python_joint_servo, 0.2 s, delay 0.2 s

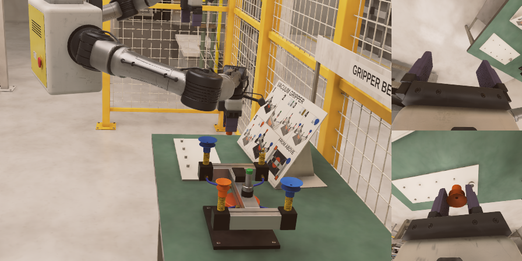R joints 76 61 -85 110 81 -85 69, 480 -326 164, 0 0 -100, -34 -94 -1, 36. L joints 96 35 -69 78 89 -115 43, 596 245 428, 0 0 -100, 0 -100 0, 94. Torso joints 368. Camera -401 -1733 740, 44 83 -34, 89 -45 6
right.servo_j([1.321, 1.073, -1.486, 1.916, 1.413, -1.477, 1.197])
right.gripper.move(0.036)
left.servo_j([1.673, 0.610, -1.196, 1.354, 1.561, -2.011, 0.758])
left.gripper.move(0.094)
torso.move(0.368)

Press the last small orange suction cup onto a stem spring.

right.servo_j([1.392, 1.251, -1.491, 1.865, 1.491, -1.496, 0.968])
right.gripper.move(0.000)
left.servo_j([1.679, 0.607, -1.195, 1.348, 1.563, -2.017, 0.757])
torso.move(0.365)
